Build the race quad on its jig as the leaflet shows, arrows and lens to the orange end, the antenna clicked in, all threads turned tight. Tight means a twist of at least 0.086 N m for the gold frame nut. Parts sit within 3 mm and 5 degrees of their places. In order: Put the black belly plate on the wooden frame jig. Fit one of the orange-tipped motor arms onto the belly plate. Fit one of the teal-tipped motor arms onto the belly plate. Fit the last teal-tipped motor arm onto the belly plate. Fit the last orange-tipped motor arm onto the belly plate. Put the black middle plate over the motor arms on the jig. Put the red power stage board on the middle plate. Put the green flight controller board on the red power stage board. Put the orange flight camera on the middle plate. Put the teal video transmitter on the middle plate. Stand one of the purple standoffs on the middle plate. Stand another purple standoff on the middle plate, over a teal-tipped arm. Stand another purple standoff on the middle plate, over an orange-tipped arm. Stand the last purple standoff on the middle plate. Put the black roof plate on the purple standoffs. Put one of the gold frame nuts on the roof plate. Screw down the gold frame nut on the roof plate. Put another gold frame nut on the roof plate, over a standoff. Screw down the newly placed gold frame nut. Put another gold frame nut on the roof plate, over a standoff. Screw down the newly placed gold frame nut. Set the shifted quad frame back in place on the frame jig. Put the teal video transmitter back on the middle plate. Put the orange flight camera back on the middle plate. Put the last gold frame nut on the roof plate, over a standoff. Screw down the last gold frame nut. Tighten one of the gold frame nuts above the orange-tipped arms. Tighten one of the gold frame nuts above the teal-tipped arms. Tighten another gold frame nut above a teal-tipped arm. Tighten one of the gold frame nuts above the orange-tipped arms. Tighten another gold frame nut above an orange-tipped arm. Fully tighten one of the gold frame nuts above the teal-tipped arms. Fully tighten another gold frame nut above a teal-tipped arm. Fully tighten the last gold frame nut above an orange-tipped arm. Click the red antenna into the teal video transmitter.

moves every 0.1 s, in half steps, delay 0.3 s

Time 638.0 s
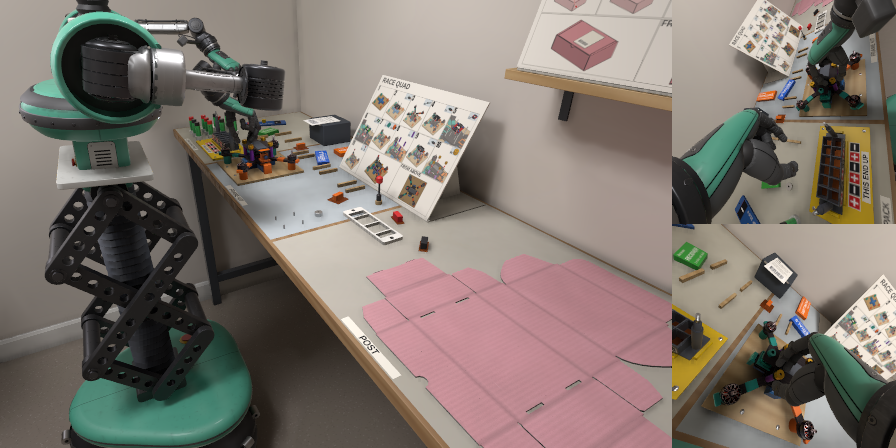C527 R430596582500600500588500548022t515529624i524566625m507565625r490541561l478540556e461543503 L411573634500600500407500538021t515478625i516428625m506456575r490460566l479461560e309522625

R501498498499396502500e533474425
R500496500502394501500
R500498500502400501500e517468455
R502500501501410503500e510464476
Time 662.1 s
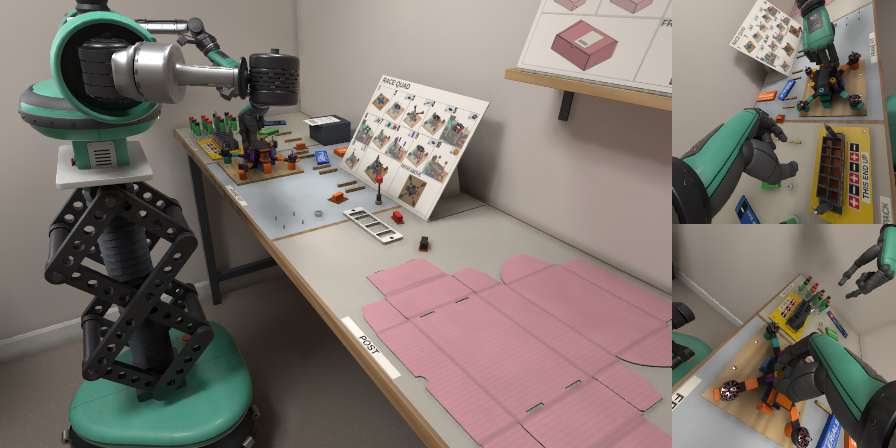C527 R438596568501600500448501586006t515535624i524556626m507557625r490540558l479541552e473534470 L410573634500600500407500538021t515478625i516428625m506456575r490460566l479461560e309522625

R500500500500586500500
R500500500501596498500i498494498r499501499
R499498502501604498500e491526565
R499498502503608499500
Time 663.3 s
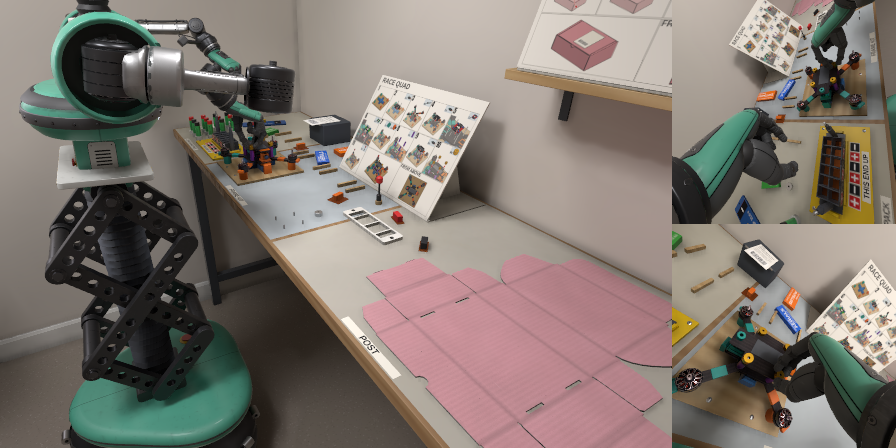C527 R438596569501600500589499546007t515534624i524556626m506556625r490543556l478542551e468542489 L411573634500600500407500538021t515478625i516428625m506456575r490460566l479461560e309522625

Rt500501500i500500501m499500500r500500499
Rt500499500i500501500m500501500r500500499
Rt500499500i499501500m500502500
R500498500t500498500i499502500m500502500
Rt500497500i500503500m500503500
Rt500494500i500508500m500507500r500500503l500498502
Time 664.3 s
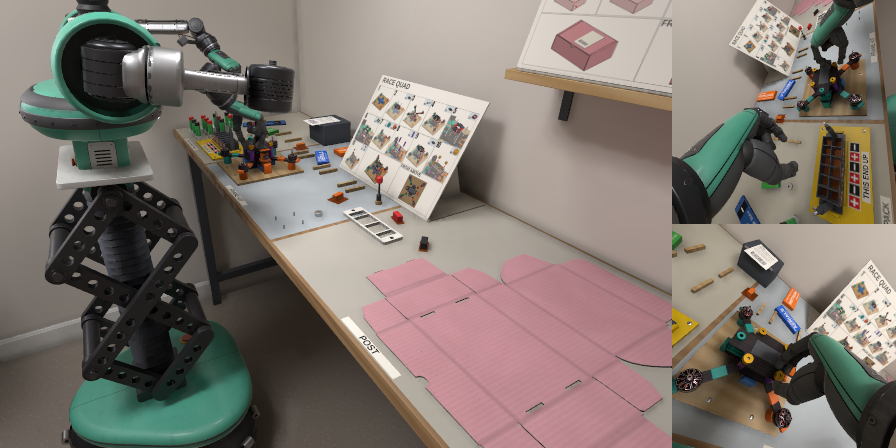C527 R438596569501600500589499546020t515528625i523563626m505563626r490542558l478541552e468541490 L411573634500600500407500538021t515478625i516428625m506456575r490460566l479461560e309522625

R501498498500466500500r500501503l500500502
R502498501500436500500r500500502l500500502e520474445
R502498501499410502500r500500502
R503498499499396502500e518470414
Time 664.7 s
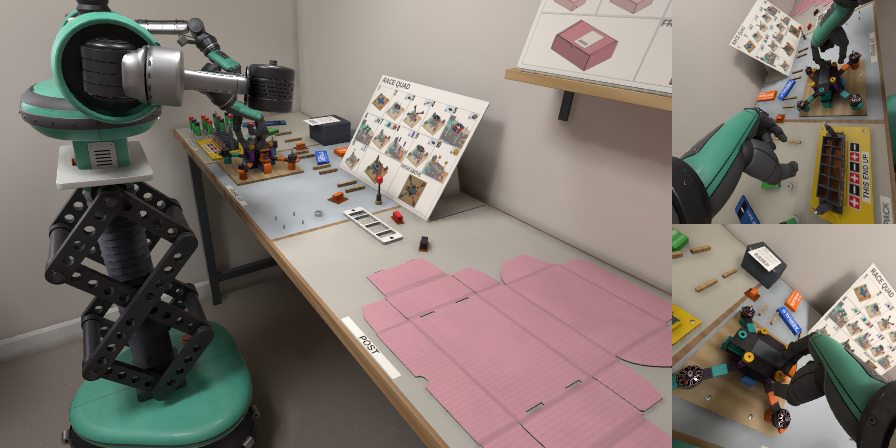C527 R438596569501600500585499552022t515528625i523566626m506566626r490541563l478540558e468541489 L411574634500600500407500538021t515478625i516428625m506456575r490460566l479461560e309522625

R501498498500392500500r500500501
R503498499502402501500
R502500501502422501500e504474471
R503498504502448501500
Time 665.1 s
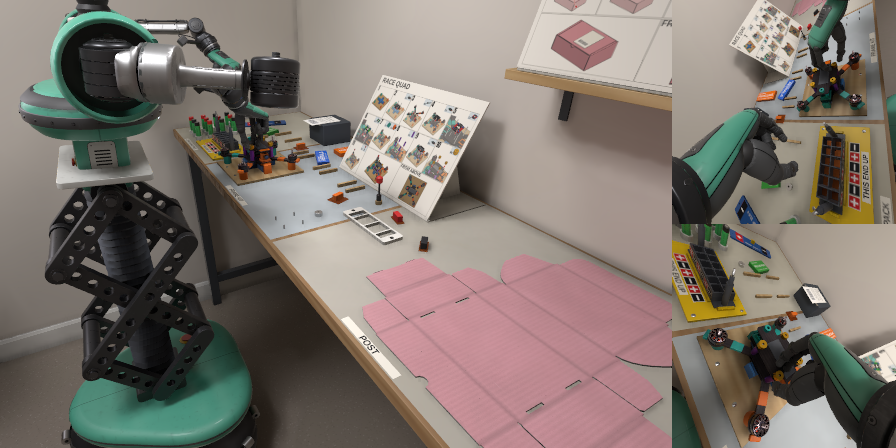C527 R438596569501600499535501594022t515528625i523566626m506566626r490541565l478539559e472536475 L411573634500600500407500538021t515478625i516428625m506456575r490460566l479461560e309522625

R502498501502476501500
hold
hold
R500500500499500502500
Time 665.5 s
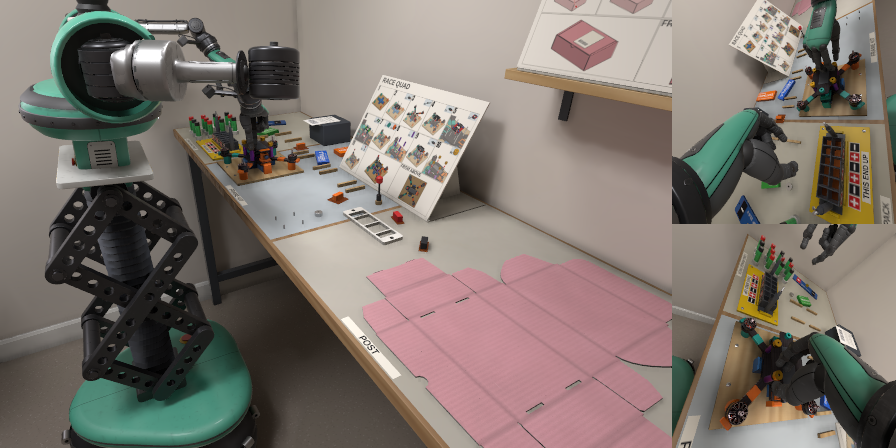C527 R438596569501600500486500599022t515528625i523566626m506566626r490540566l478539559e473530468 L411574634500600500407500538021t515478625i516428625m506456575r490460566l479461560e309522625

hold
hold
R496500500t500506500i500494500m500494500
R494502499
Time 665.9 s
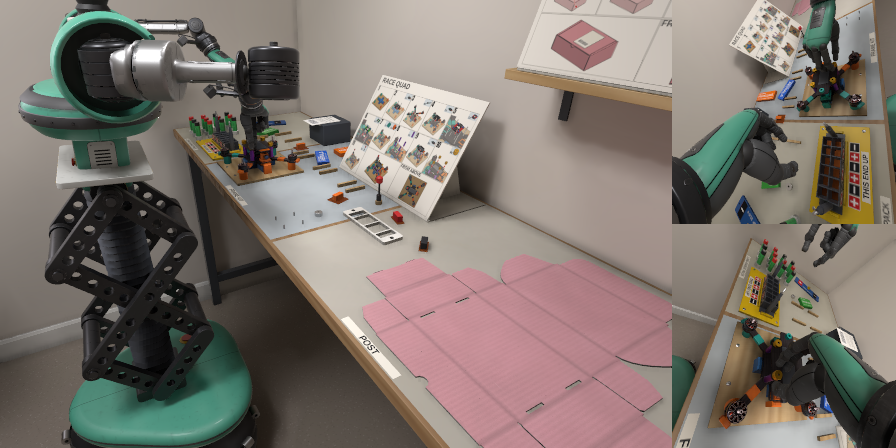C527 R438596569500600500485500599022t515528625i523566626m506566626r490540566l478539559e473530467 L411573634500600500407500538021t515478625i516428625m506456575r490460566l479461560e309522625

Rt500506500i500493500m500494500
R498500499t500503499i500498499m500499499
Rt501508497i500497498m500498498r500500499l501500499
R500500500500504500500t502513495i499495497m499495497r500500497l501500497
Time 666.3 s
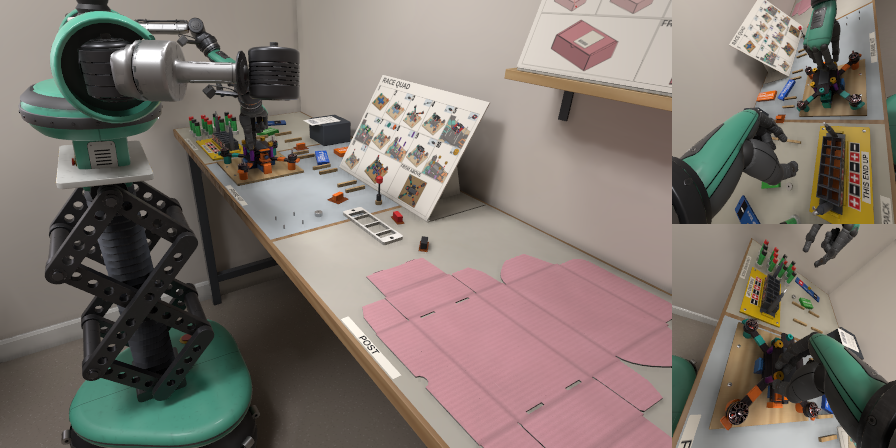C527 R437596569500600500485500599013t515532625i524560626m506560626r490540566l478539559e473531468 L411573634500600500407500538021t515478625i516428625m506456575r490460566l479461560e309522625

R500500500500518500500t502516494i499493498m499493497
R499498502501536498500r500500497l501500497
R499498502500560500500r500500497
R500500500500578500500t500513496m500493497l500500498e497520532
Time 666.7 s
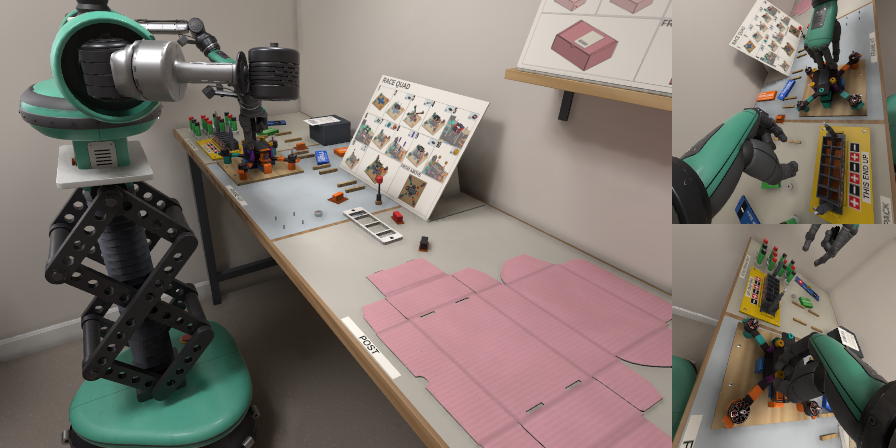C527 R437596568500600500487500599008t515535624i524558624m506559624r490540564l479540557e473531468 L411573634500600500407500538021t515478625i516428625m506456575r490460566l479461560e309522625

R499502502500586500500i498494498m500493497r500500497l500500498
R499502502501586498500l500500498
R500502500501572498500r500501497l500501498
R500504500500552500500t502508498i499496499m500495498l500501498e489512546
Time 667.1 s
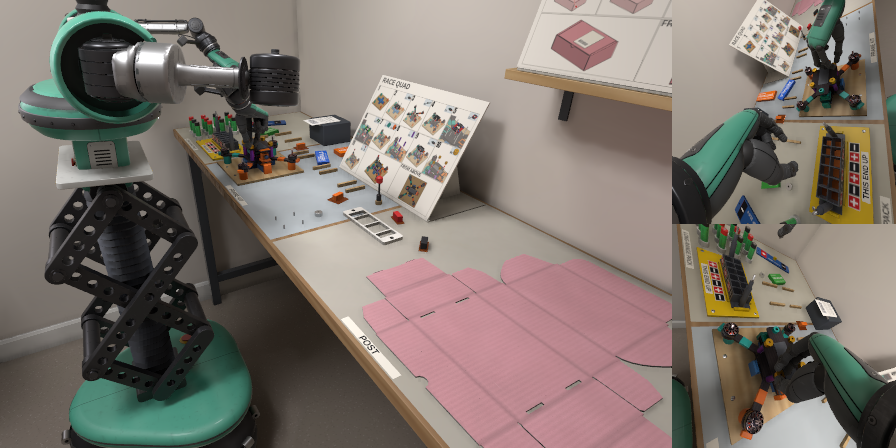C527 R437596568500600500533500594005t515538623i524557625m506558624r490540560l479540555e473534471 L410573634500600500407500538021t515478625i516428625m506456575r490460566l479461560e309522625

R500506500498528499500t502506498i500499499
Rt503507497i500499499r499501499l500501499
Rt503509497i500498499m500495498
Rr500501499
